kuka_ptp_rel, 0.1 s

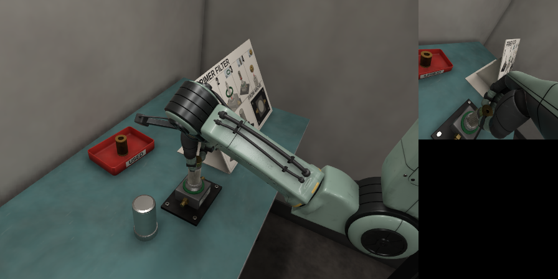R joints 8 -2 115 -38 -104 71, 449 -172 148, 0 0 -100, -1 -100 0, 21, tips 20 35 148, 32 74 150, 8 75 150, -14 51 68. Torso joints 825. Camera 326 337 636, 14 -77 -63, -96 -25 9

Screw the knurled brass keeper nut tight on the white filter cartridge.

PTP_REL {A1 0.28, A2 -0.11, A3 0.26, A4 0.39, A5 -0.06, A6 0.23}
GRIP(6.2)
